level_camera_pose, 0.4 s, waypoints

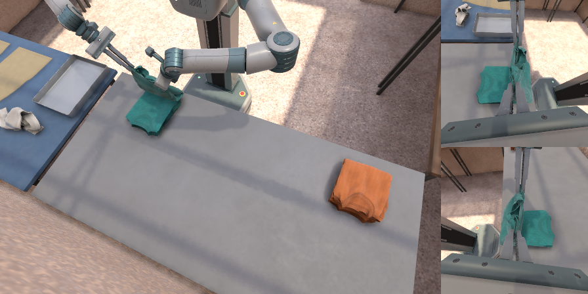R -449 765 738, 57 79 -21, -53 17 -83, 7. L -308 766 647, -50 80 35, 37 -17 91, 7. Base. Camera 979, -5 91 40, 100 6 0
R388691435557579479447517417007 L423692412450580535537483591007 B500500500

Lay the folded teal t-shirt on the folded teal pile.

R377708411556583503432548444006 L413708391473583548508452587007
